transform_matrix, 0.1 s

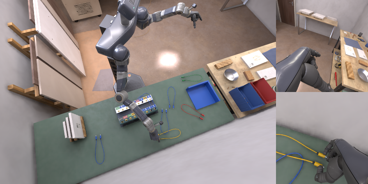R 573 -596 904, 28 20 -94, 57 -82 0, 20, tips 17 23 107, 17 72 107, 6 43 74, -10 41 65, -22 39 59. L 560 429 1279, 73 -23 -64, -30 -95 0, 72, tips 15 13 123, 15 -106 124, 6 -43 74, -10 -41 66, -22 -39 59. Base. Camera 397 -697 2131, -12 33 -94, 93 36 1
right matrix: 0.774 0.567 0.282 0.573 0.532 -0.824 0.197 -0.596 0.344 -0.002 -0.939 0.904; gripper: 0.020; thumb: 0.017 0.023 0.107; index: 0.017 0.072 0.107; middle: 0.006 0.043 0.074; ring: -0.010 0.041 0.065; little: -0.022 0.039 0.059
left matrix: 0.614 -0.302 0.729 0.560 -0.196 -0.953 -0.229 0.429 0.765 -0.002 -0.644 1.279; gripper: 0.072; thumb: 0.015 0.013 0.123; index: 0.015 -0.106 0.124; middle: 0.006 -0.043 0.074; ring: -0.010 -0.041 0.066; little: -0.022 -0.039 0.059
base: 0.000 0.000 0.000

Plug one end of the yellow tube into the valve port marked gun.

right matrix: 0.774 0.565 0.285 0.573 0.530 -0.825 0.194 -0.596 0.345 0.001 -0.939 0.892; thumb: 0.017 0.022 0.106; index: 0.017 0.068 0.108; middle: 0.006 0.044 0.074; ring: -0.010 0.041 0.067; little: -0.021 0.039 0.060
left matrix: 0.614 -0.302 0.730 0.560 -0.196 -0.953 -0.229 0.429 0.765 -0.002 -0.644 1.279; little: -0.021 -0.039 0.059
